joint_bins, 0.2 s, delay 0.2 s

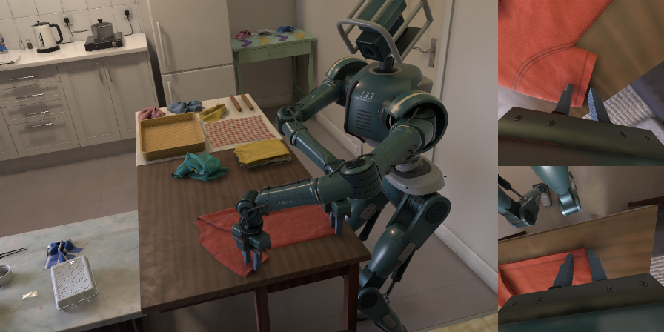R joints 78 -22 -103 80 -99 82 -77, 275 185 802, 0 -4 -100, 0 100 -4, 27. L joints 86 37 -107 69 95 -68 63, 569 258 801, 4 -4 -100, -52 85 -6, 29. Torso joints 353. Base. Camera 743 1225 1656, -17 -86 -48, -97 24 -9

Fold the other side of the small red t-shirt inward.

127 128 127 127 127 127 128 63 127 127 128 127 128 129 128 67 128 128 128 128
